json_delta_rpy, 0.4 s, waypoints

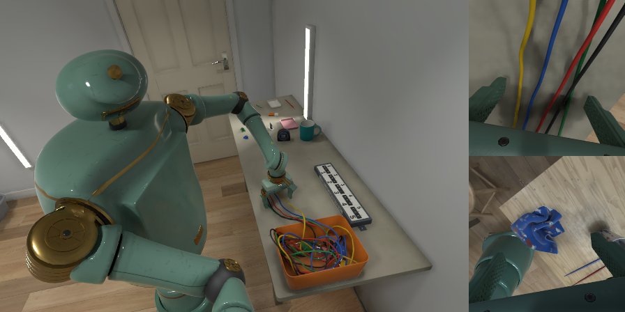R 388 -418 207, 0 0 -100, 0 -100 0, 110. L 336 331 31, 0 1 -100, -81 -58 0, 102. Base. Camera 453 -424 839, -28 76 -59, 96 24 -14

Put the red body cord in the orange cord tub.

{"right": {"position": {"x": -0.1, "y": -0.1, "z": 0.0}}, "left": {"position": {"x": 0.1, "y": 0.9, "z": -13.9}, "rotation": {"roll": 0.0, "pitch": -0.2, "yaw": 0.1}}, "base": {"forward": 0.1, "left": -0.1, "turn_left": 0.0}}
